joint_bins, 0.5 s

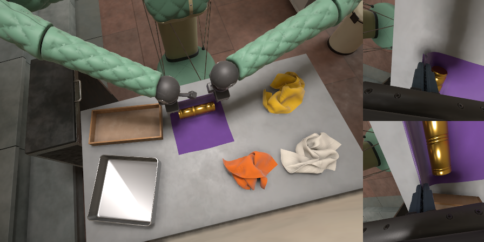R joints -59 146 47 115 119 -65 -30, 648 -144 76, -24 0 -97, 97 1 -24, 2. L joints 101 33 -107 112 -72 80 -16, 646 46 76, -24 0 -97, 97 1 -24, 2. Torso joints 569. Base. Camera 1028 -108 830, -36 -2 -93, 21 97 -10

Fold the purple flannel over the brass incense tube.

108 129 146 98 154 88 108 9 117 117 131 85 175 159 95 10 129 128 128 128
